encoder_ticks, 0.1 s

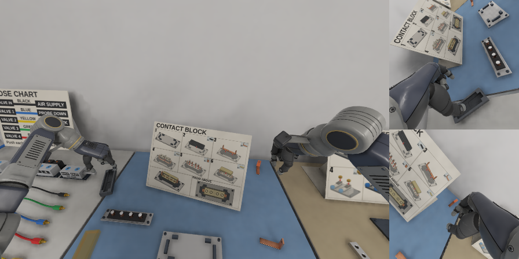R joints 65 83 -53 112 72 -98 37, 457 -279 229, 0 0 -100, 100 0 0, 10, tips 15 29 124, 15 64 126, 6 44 74, -10 40 66, -22 39 59. L joints 46 78 -51 44 90 -103 -84, 567 361 122, 4 1 -100, -15 99 0, 46, tips 15 -5 124, 16 -89 126, 6 -43 74, -10 -40 66, -22 -39 59. Torso joints 569. Base. Camera 124 -2 574, 86 -2 -52, -3 -100 0
2790,2994,1440,3323,2862,930,2466,10,15,29,124,15,64,126,6,44,74,-10,40,66,-22,39,59,2572,2938,1469,2549,3077,878,1089,46,15,-5,124,16,-89,126,6,-43,74,-10,-40,66,-22,-39,59,569,0,0,2048

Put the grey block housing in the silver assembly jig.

2790,2994,1440,3323,2862,930,2466,10,15,29,124,15,64,125,6,44,74,-10,41,66,-21,39,59,2578,2917,1469,2548,3058,917,1074,46,14,-5,124,15,-89,125,6,-43,74,-10,-40,66,-21,-39,59,569,0,0,2048
